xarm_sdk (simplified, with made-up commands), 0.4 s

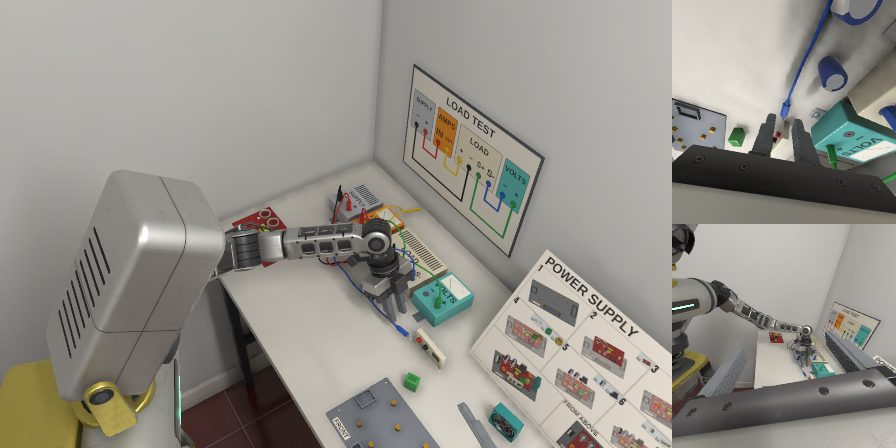R 424 -140 1271, -17 98 -7, 90 18 40, 110. L 540 289 911, 19 -32 -93, 86 51 0, 24. Base. Camera 253 -402 1961, 14 68 -72, 98 -20 0
right.set_servo_cartesian([423.7, -140.2, 1270.6, 100.0, -66.2, -179.4])
right.set_gripper_position(850)
left.set_servo_cartesian([539.6, 289.5, 910.6, 180.0, 22.0, 120.9])
left.set_gripper_position(185)
base.move(0.0, 0.0, 0.0)

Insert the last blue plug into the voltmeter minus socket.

right.set_servo_cartesian([423.7, -140.1, 1270.6, 99.9, -66.2, -179.3])
left.set_servo_cartesian([542.3, 286.8, 902.4, 179.8, 21.9, 120.7])
base.move(-0.1, 0.0, 0.0)
